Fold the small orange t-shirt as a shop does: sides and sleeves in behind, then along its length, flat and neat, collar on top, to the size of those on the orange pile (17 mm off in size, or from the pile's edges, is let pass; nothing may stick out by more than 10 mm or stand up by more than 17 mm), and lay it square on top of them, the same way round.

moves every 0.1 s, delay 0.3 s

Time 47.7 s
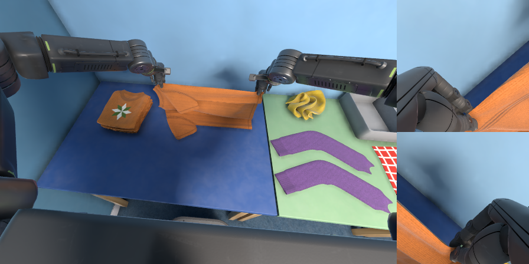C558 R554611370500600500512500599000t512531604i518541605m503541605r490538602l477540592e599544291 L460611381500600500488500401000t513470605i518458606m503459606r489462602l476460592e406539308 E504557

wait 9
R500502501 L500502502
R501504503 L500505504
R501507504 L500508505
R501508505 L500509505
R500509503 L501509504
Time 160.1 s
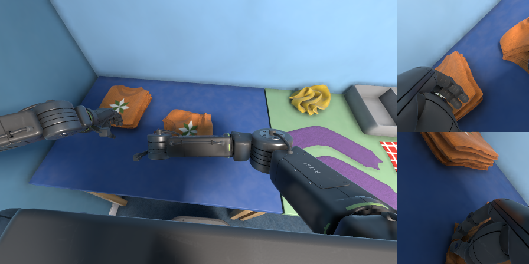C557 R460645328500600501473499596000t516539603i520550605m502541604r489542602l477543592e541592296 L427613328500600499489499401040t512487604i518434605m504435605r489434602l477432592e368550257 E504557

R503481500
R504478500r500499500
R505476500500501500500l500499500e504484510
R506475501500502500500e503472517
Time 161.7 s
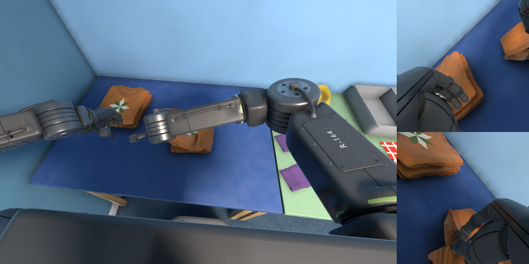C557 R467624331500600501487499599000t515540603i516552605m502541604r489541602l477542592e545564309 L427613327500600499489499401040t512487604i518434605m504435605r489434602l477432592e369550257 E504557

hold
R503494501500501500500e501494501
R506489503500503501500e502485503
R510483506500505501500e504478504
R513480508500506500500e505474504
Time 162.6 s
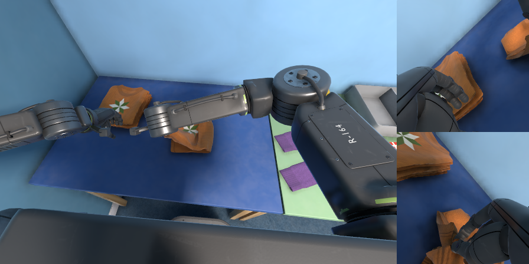C557 R470619333500600501493499600000t515540603i516552605m502541604r489541602l477542592e546557310 L427614327500600499489499401040t512487604i518434605m504435605r489434602l477432592e369550257 E504557

R522476513500510500500e509468500
R524477513500510500500e508467499
R526479514500511500500e509464497
R528480514500512499500e510465496
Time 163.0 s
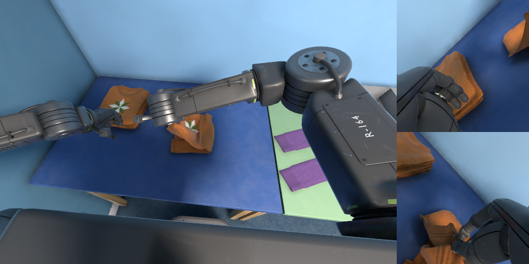C557 R476612337500600501502499600000t515540603i516552605m502541604r489541602l477542592e549548310 L427614327500600499489499401040t512487604i518434605m504435605r489434602l477432592e369550257 E504557

R530481516500512500500e508465495
R533482518500512500500e509462493
R536483519500513500500e508460491
R538484520500513500500e507460489 L502499499
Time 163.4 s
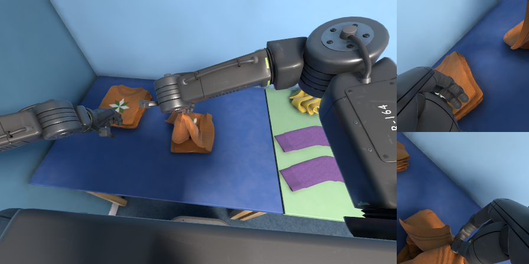C557 R484605342500600501514499599000t515540603i516552605m502541604r489541602l477542592e552536309 L427613327500600499489499401040t512487604i518434605m504435605r489434602l477432592e368550257 E504557

R540485518500514500500e511470490 L506499498501501500500
R541486517500514500500e516480492 L511499498501502500500
R542489512500513499500e521489494 L517500498e504494517
R542491508500513499500e523492494 L522501498500502500500e505494522
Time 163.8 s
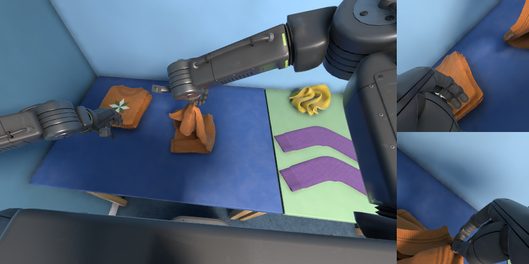C557 R495601348500600500527500596000t515540602i516552605m502541604r489541602l477542592e555525306 L427613327500600500489500401040t512487604i518434605m504435605r489434602l477432592e368549257 E504557

R542494502500512499500e524494494 L525502497500503500500e507495525
R541495498500512500500e521488491 L527503497500503500500e508497527
R542495495500512500500e519484489 L529503497500504500500e509499529
R542496493500512500500e519484488 L530504497e511501530
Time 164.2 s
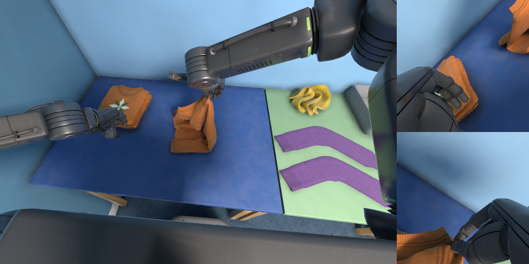C557 R507598351501600500540500592000t515541602i516552606m502541604r489541602l477542592e562521304 L433614327500600500487500401040t512487604i518434605m504435605r489434602l477432592e370548263 E504557

R542496493500511500500e522488489 L531505497500503500500e512503531
R542497493500511500500e524492489 L531506497500503500500
R541498492500510500500 L531508497500504500500
R540498492500510499500 L531509498
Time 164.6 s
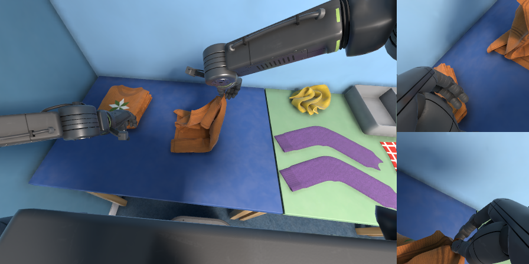C557 R520597350500600500551499586000t515541602i516552606m502541604r489541602l477542592e569517301 L441615326500600500484500401040t512487604i518434605m504435605r489434602l477432592e373547271 E504557

R538499492500509499500 L530511498500503500500
R535500491500508499500 L529513498500503500500
R533501491500508500500 L527514498500503500500
R531502490499507500500 L525515498500503500500
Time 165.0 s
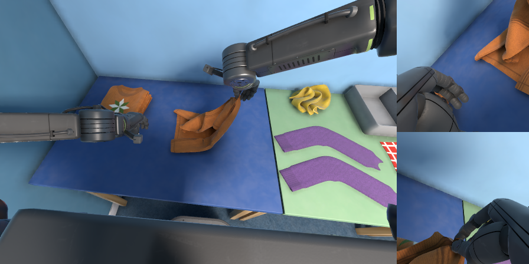C557 R532596348501600500560499580000t515541602i516552606m502541604r489541602l477542592e576515297 L450618326500600500480499402040t512487604i518434605m504435605r489434602l477432592e377549281 E504557

R528503489499507500500e518500491 L523515498e519506525
R526505488500506500500e516500491 L521515499500502500500
R524505488500505500500 L519514499501502500500
R520505490500504500500 L516512499
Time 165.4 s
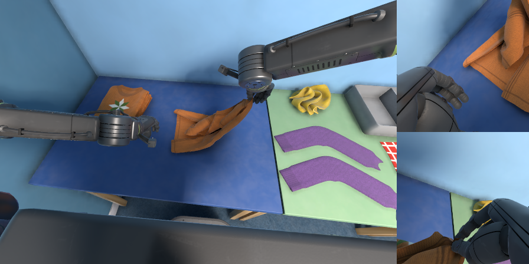C557 R541597345500600500566500575000t515541602i516552606m502541604r489541602l477542592e583516294 L458623325499600499477499403040t512487604i518434605m504435605r489434602l477432592e383551290 E504557

R515503492 L511508499
R508501495500502500500 L506504499500501499500
hold
hold
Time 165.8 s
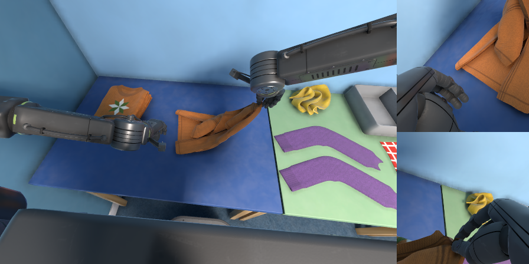C557 R547599342500600500569500572000t515541602i516552606m502541604r489541602l477542592e587516291 L463627326499600500476500403040t512487604i518434605m504435605r489434602l477432592e388553295 E504557

hold
hold
hold
hold
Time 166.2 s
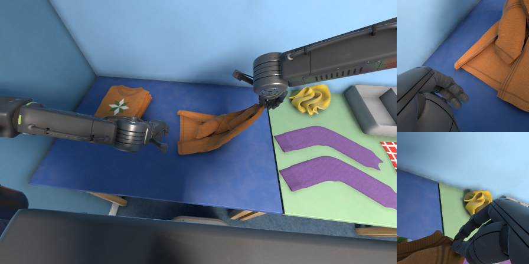C557 R548599342500600500570500572000t515541602i516552606m502541604r489541602l477542592e588516291 L464627325500600500475500403040t512487604i518434605m504435605r489434602l477432592e388553295 E504557

hold
L499499500
hold
hold
L500500499
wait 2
L506501497500498501500t500497500i500503500m500503500r500503500l500503500
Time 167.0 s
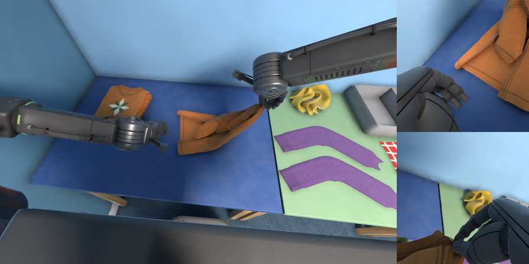C557 R548599342500600500570500572000t515541602i516552606m502541604r489541602l477542592e588516291 L463627326500600500475500403040t512487604i518434605m504435605r489434602l477432592e388553295 E504557

L511502496500495500500t500495500i500502500m500501500r500504500l500504500
L518505494500493500500t501483497i500509499m500505499
L521507493500491500500t500499500i500501500m500501500l500502500
L524510493501490500500t501487497i500508499m500506499e530514524
L525513493501490500500t500506501i500499500m499500500
L525515494501490500500
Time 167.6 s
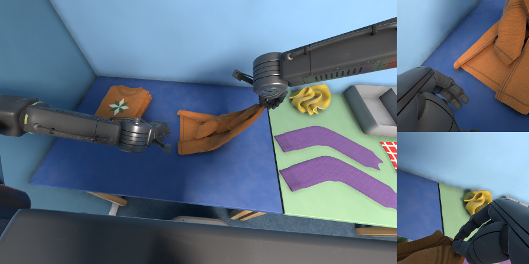C557 R548599342500600500570500572000t515541602i516552606m502541604r489541602l477542592e588516291 L467628325500600499480499402026t513477603i518440605m504438605r489438602l477436592e392556299 E504557

L524517494500491500500
L521518495500492500500e533513518
L519519495500493500500e535505519
L515519496500494500500e532500517
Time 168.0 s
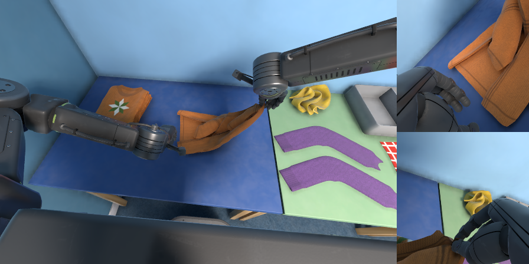C557 R548599342500600500570500572000t515541602i516552606m502541604r489541602l477542592e588516291 L474632323500600500490500400028t513480604i518440605m503439605r489438602l477437592e402561306 E504557

L513517497e529499514
L508514498500497500500e520500509
L505510498
L502508499
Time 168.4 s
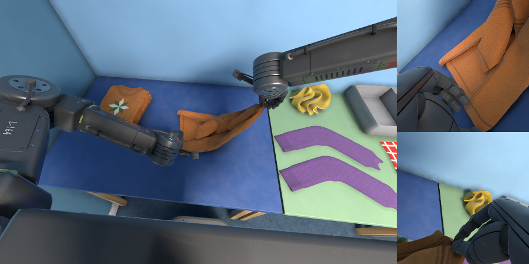C558 R548599342500600500570500572000t515541602i516552606m502541604r489541602l477542592e588516291 L480638322500600500498500400031t513482604i518439605m503439605r489438602l477437592e412563311 E504557

L500506499
L500506499
L500506499
L500506499
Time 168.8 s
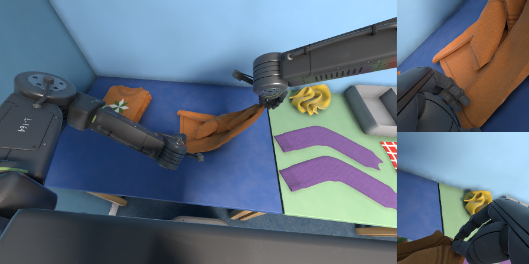C557 R548599342500600500570500572000t515541602i516552606m502541604r489541602l477542592e588516291 L481642321500600500500500400031t513482604i518439605m503439605r489438602l477437592e415564312 E504557

L500506499
hold
hold
Lm501500501
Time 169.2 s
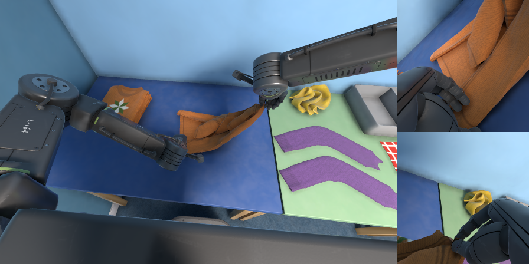C557 R548599342500600500570500572000t515541602i516552606m502541604r489541602l477542592e588516291 L481644322500600500500500400031t513482604i518439605m503439605r489438602l477437592e415565312 E504557

Li500499501
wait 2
Lt500496500i500505500m500505500r500505500l500505500
Li500506500
Lt500496500i500506500m500505500r500505500l500505500
Lt500496500i500507499m500504500r500505500l500505500
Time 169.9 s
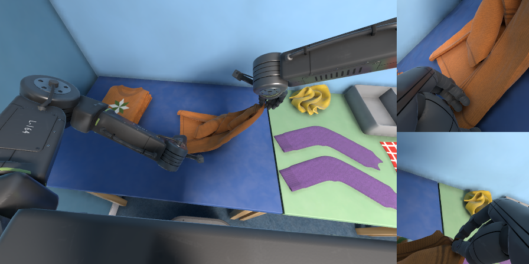C557 R548599342500600500570500572000t515541602i516552606m502541604r489541602l477542592e588516291 L481644322500600500500500400030t513482604i517440606m504439605r489438602l477437592e415565312 E504557

L499502498i500507499m500504500r500505500l500505500
Lt500497500i500506499m500504500r500505500l500505500
Lt500497500i500505500m500504500r500505500l500505500
Lt500496500i500505500m500504500r500505500l500505500
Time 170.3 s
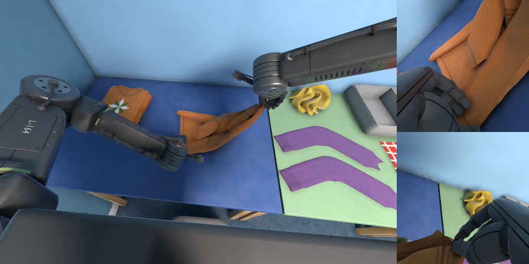C557 R548599342500600500570500572000t515541602i516552606m502541604r489541602l477542592e588516291 L481644322500600500500500400019t513477604i517446605m504445605r489445602l477444592e415565312 E504557

Lt500496500i500505500m500504501r500505500l500505500
Lt500496500i500506500m500504501r500506500l500505500
Lt500496500i500506499m500504500r500506500l500505500
Lt499495500i500507499m500505500r500506500l500505500
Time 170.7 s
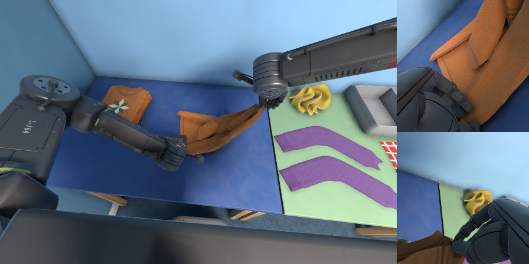C557 R548599342500600500570500572000t515541602i516552606m502541604r489541602l477542592e588516291 L481644322500600500500500400011t513474604i517450606m504450605r489451602l477450592e415565312 E504557

Lt499495500i500507499m500505500r500506500l500505500
Lt500495500i500506499m500505500l500505500
Lt500494500i500506499m500505500
Lt500492500m500500499
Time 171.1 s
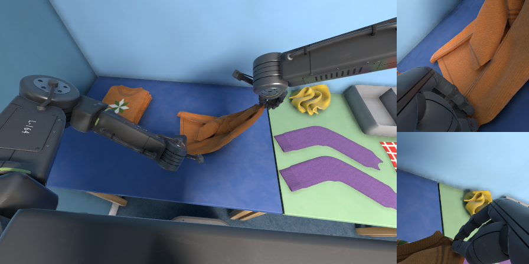C557 R548599342500600500570500572000t515541602i516552606m502541604r489541602l477542592e588516291 L481644322500600500500500400002t513470605i518455606m504455605r489458603l476456592e415565312 E504557

Lt500493499i500501500m500501500
Lt502480492i499508497m500506497
Lt504467482i497516492m501512495
Lt506460474i496521488m501515493
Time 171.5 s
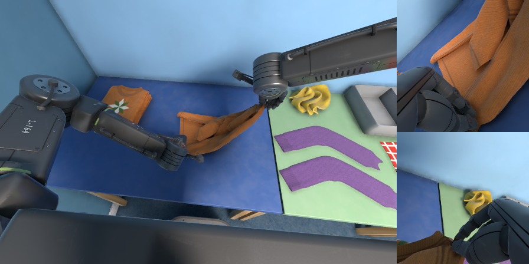C557 R548599342500600500570500572000t515541602i516552606m502541604r489541602l477542592e588516291 L481644322500600500500500400000t513468606i518461604m503456606r489461603l476460592e415565312 E504557

hold
Lt507466477
hold
hold
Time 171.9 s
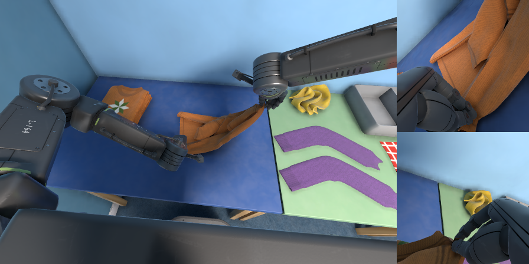C557 R548599342500600500570500572000t515541602i516552606m502541604r489541602l477542592e588516291 L481644322500600500500500400000t512460603i518463604m504458606r489461603l476460592e415565312 E504557

hold
hold
Lt507469479
hold
hold
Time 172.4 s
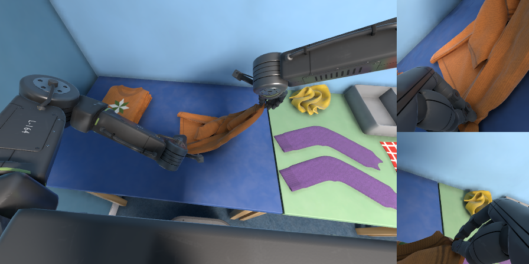C557 R548599342500600500570500572000t515541602i516552606m502541604r489541602l477542592e588516291 L481644322500600500500500400000t511458602i518464603m504458606r489461603l476460592e415565312 E504557

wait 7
R501499500 L500498499
L499492499
R502498501 L499486501
R503497501 L499480502
R503496501 L498477504
R503496501 L497475506500501500500e493481500
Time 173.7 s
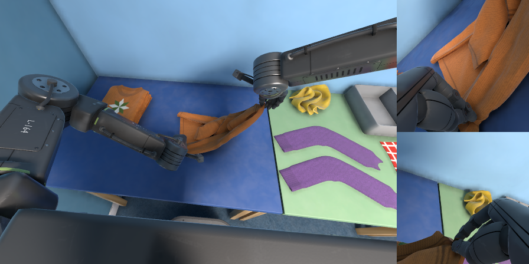C558 R549599342500600500570500572000t515541602i516552606m502541604r489541602l477542592e588516291 L481642322500600500500500400000t511458602i518464603m504457606r489461603l476460592e415564312 E504557

R503496502 L496475507500502500500e491480499
R504496502 L495475509e490477499
R504496502 L494476510500503500500t502506502i500494502m499501499r500496500l501496500
R504496501 L494478511500503500500
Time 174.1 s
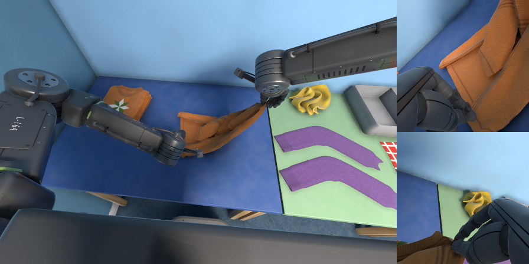C557 R549598343500600500570500572000t515541602i516552606m502541604r489541602l477542592e588516290 L480635324500600500499500400000t511458602i518465603m504457606r489461603l476460592e412559312 E504557

R503497501 L494481511500503500500t502505502
R502497501 L494484510500503500500t503489495i500505498m500506497r500499500
L496489507t502494497i501503499m500504498
Lt501502500i501498501m500502499
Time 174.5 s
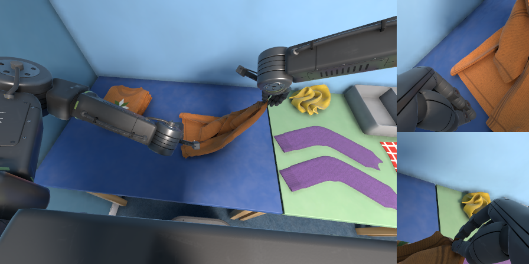C557 R551597343500600500570500572000t515541602i516552606m502541604r489541602l477542592e589515290 L479629327500600500496500400000t510459603i518461604m503456606r489458602l477457592e409553311 E504557

L499497501t501506501i500496501m501501499
Lt501504501i500497501
Lt501502501
Lt501500500i501499500m500502499
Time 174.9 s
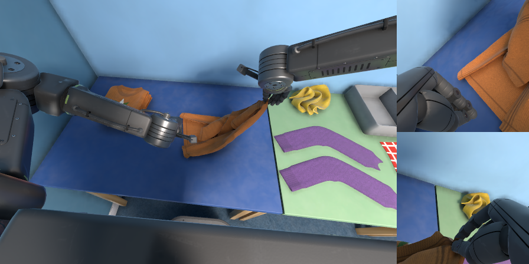C557 R551597344500600500570500572000t515541602i516552606m502541604r489541602l477542592e589515289 L478626329500600499494499400000t510459602i519461605m502457606r489458602l477456592e407551310 E504557

Li501499500
Lt500501500
hold
hold
Lt500501500
hold
hold
hold
Li501498501
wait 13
L503501496501500500500
L506502493502500500500t499506501i501495502m500498500r500495500l498495501
L510504490t499519503i501484504m499486502r500484501l498487502e515503507
L513505489503500500500t499529502i501475502m499478501r499475501l499479501e519502509
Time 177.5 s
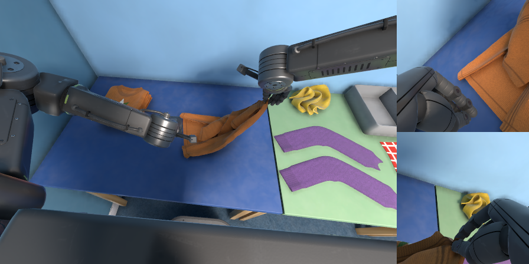C557 R551597344500600500570500572000t515541602i516552606m502541604r489541602l477542592e589515289 L478626329500600499494499400000t511459602i520460605m502457606r489458602l477456592e407551310 E504557

L515507488503500500500t500526501i499478500m501482500r501482500l501480499e526498512
L515508488503500500500m502488498r501491499e527497512
L515510488504500500500t501506499i498493498m502493498r501495499l501493498e529499512
L515511489t501502500i498498499m501496499e531498511
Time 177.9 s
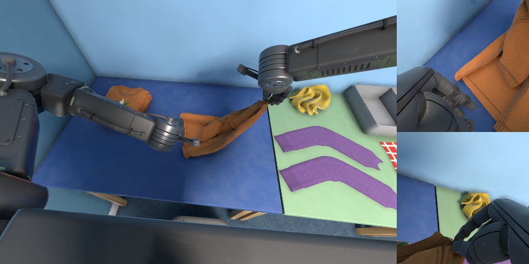C558 R551597344500600500570500572000t515541602i516552606m502541604r489541602l477542592e589515290 L481628327500600502494502400027t510480604i521441608m501441607r489439604l475440594e412552312 E504557

R499499498 L513513490504500500500t501500500m500498500e535496511
L513514492504500500500e536493511
L511515493t501499500e537493509
L510515494503500500500t502499501i499501499e534496507
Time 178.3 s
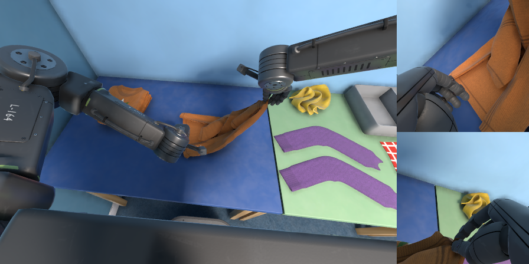C558 R551596344500600500570500572000t515541602i516552606m502541604r489541602l477542592e589515289 L485631323500600505494505400046t511490604i519431606m503432605r490432602l477430591e421551316 E504557

L509514495503500500500e531499505
L507513496e524500504
L505512497502500499500e517504502
L502511498e511504501
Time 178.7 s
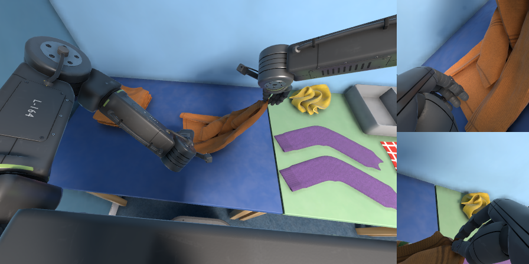C558 R551596344500600500570500572000t515541602i516552606m502541604r489541602l477542592e589515289 L489635321500600509494509401045t512490604i518432606m503431605r490431602l477430591e432549318 E504557

L501509498e505507500
L500509499e504506500
L499509499
L499509499
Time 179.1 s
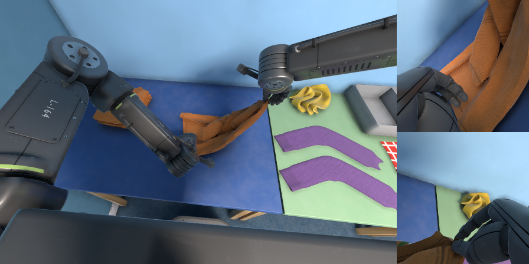C558 R551596344500600500570500572000t515541602i516552606m502541604r489541602l477542592e589515289 L490639321501599511494511401045t513489605i518432605m503431605r490431602l477430591e436551319 E504557

L499509499
L500509499
L500508499
L500508499
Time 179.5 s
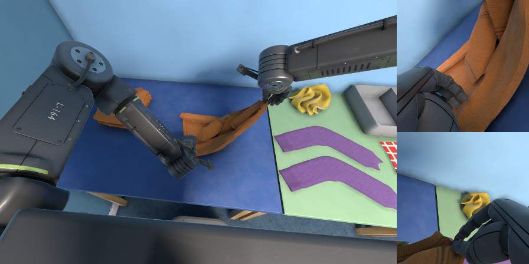C557 R551597344500600500570500572000t515541602i516552606m502541604r489541602l477542592e589515289 L490642321501599511494511401045t513489605i518432605m503431605r490431602l477430591e437553319 E504557

hold
hold
Lt500501500
hold
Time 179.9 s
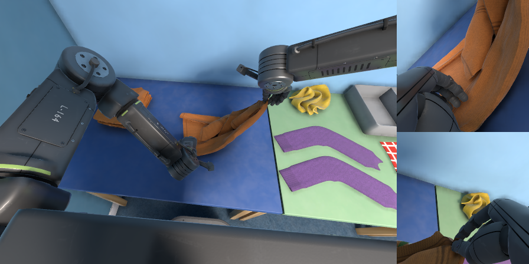C557 R551596344500600500570500572000t515541602i516552606m502541604r489541602l477542592e589515290 L490644321501599511494511401045t512489604i518432605m503431605r490431602l477430591e437555319 E504557

L499504500
Lt501502500
hold
Lt501502501
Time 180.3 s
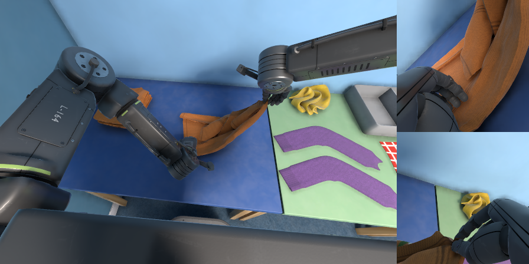C557 R551597344500600500570500572000t515541602i516552606m502541604r489541602l477542592e589515290 L490644321501600510494510401044t512489604i518432605m503431605r490431602l477430591e437555319 E504557

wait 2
L499504500t500496500i500505500m500505500r500505500l500507500
L499504501
Lt500496500i500505500m500505500r500505500l500506500
L499504503t500495500i500505500m500505500r500505500l500506500
Lm500505500r500506500l500506500
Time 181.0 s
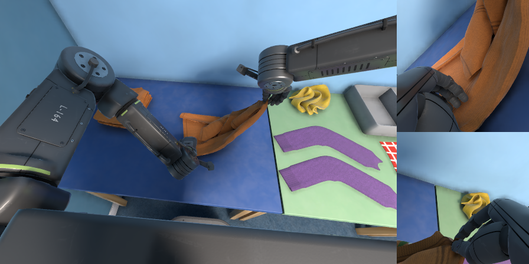C557 R551596344500600500570500572000t515541602i516552606m502541604r489541602l477542592e589515290 L490644321501600510494510401040t512488604i518436605m503435605r490435602l477435591e437555319 E504557

L499504503i500505500m500506500r500506500l500505500
L499504503i500505500m500506500r500506500l500505500
L499504503m500506500r500506500l500505500
L499504503t501498500i500505500m500506500r500506500l500505500
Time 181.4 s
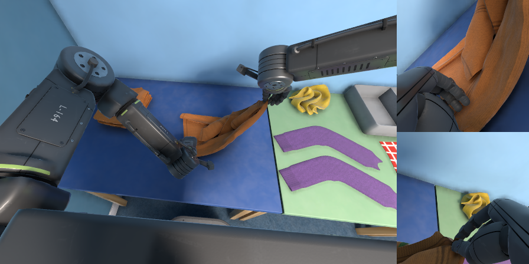C557 R551596344500600500570500572000t515541602i516552606m502541604r489541602l477542592e589515290 L490644322501600509494510401037t512489604i518441605m503440606r490441603l477442591e437554319 E504557

L499504503i500505500m500506499r500506500l500505500
L499504503i500505500m500506499r500506500l500505500
L499504503i500505500m500506499r500506500l500505500
Li500505500m500505500r500506499l501505500
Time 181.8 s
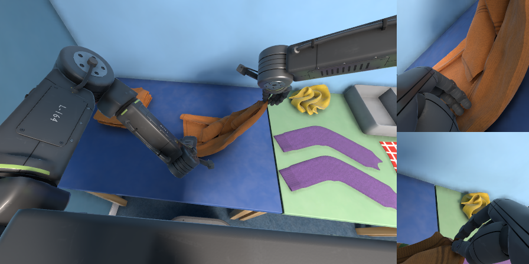C557 R551596344500600500570500572000t515541602i516552606m502541604r489541602l477542592e589516290 L490644322501600510494510401033t512492604i518447605m503446606r490449603l476448591e437554319 E504557

L499503503i500505500m500505500r500506499l501505500
Li500505500m500505500r500506500l500505500
L499503503i500506500m500506500l500505500
Li500506499m500506500r500504500l500505500
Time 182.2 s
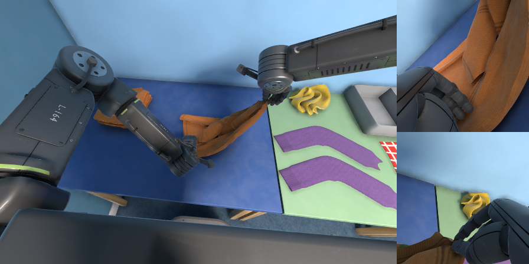C557 R551596344500600500570500572000t515541602i516552606m502541604r489541602l477542592e589515290 L491644323501600510494510401030t512494604i518453606m503452606r490456602l477454592e436554319 E504557

Lt500495500i500506498m500506499
Lt501486500m500503499
Lt502470495i499510496m501505497
Lt504457487i498516492m501509495
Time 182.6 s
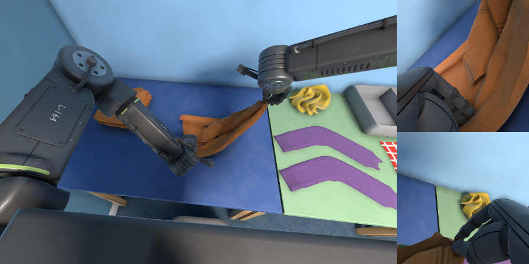C557 R551596344500600500570500572000t515541602i516552606m502541604r489541602l477542592e589515290 L491644324501599510494510401022t512493604i518460605m503458605r490461602l477460592e436554319 E504557

Lt504459482i497519489m501512494
L500502499i496517489m501512495
Lt504464482i497518489
Lt505463482
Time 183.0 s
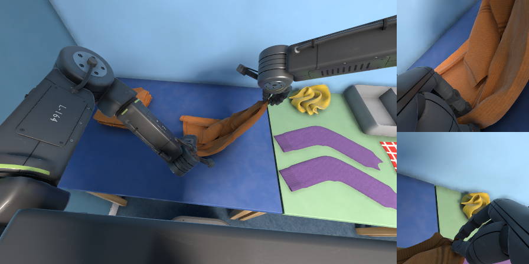C557 R551596344500600500570500572000t515541602i516552606m502541604r489541602l477542592e589515290 L491645324501599510494510401002t513477604i517464603m504462603r490462602l477461592e437554319 E504557

hold
Lt505462481
L499501499
L499496500
L498490500499500500500e500490500
L498484502
L497479503499500500500
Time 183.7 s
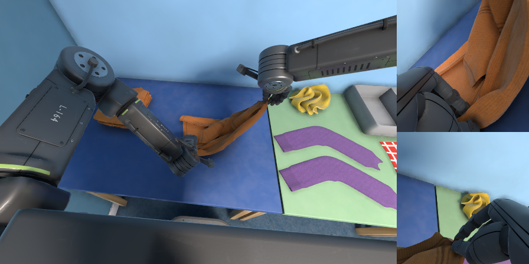C557 R551596344500600500570500572000t515541602i516552606m502541604r489541602l477542592e589515290 L491644324501599511494511401001t513476604i518463604m503463604r490462602l477461592e437554319 E504557

L497477504498500500500
L496475505498500500500
L495476506497501501500
L494477508497501500500
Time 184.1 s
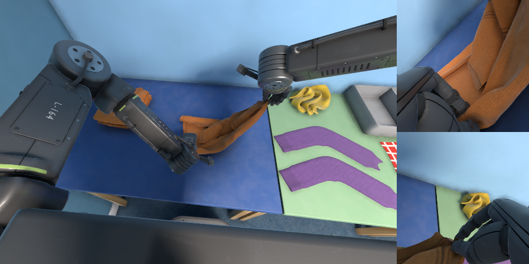C558 R551597344500600500570500572000t515541602i516552606m502541604r489541602l477542592e589515289 L490640324501600510494510401001t513476604i518462604m503463605r490462602l477461592e435549319 E504557

L493480508497501500500e488478496
L494484506497501500500
L496490504
hold
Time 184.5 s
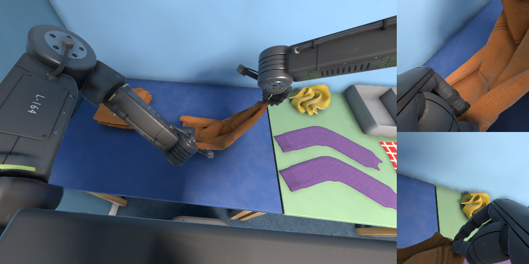C558 R551597344500600500570500572000t515541602i516552606m502541604r489541602l477542592e589515290 L489633326500600507493507400001t513476604i518462604m503463605r490462602l477461592e431543318 E504557

hold
L499499499
hold
hold
